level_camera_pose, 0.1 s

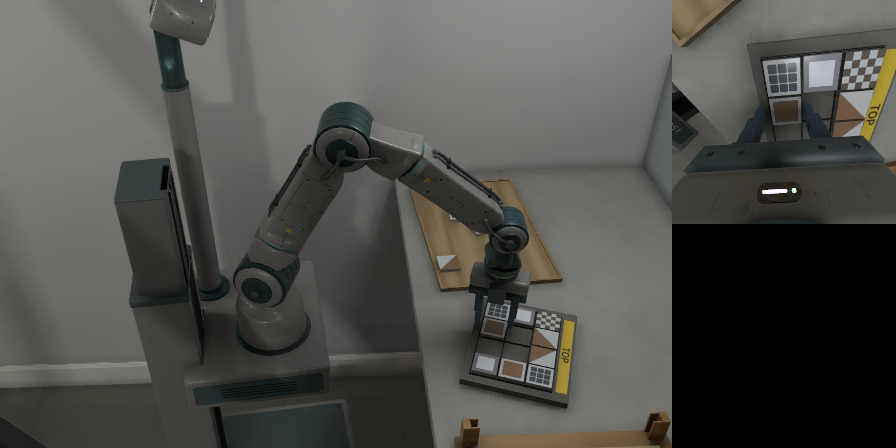R 294 1048 1050, 0 100 -1, 95 0 -32, 54. Base. Camera 1096, -2 61 80, 100 3 0
R573762513500600499595500468054 B500500500

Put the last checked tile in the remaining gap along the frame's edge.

R574760524500600499596500471054
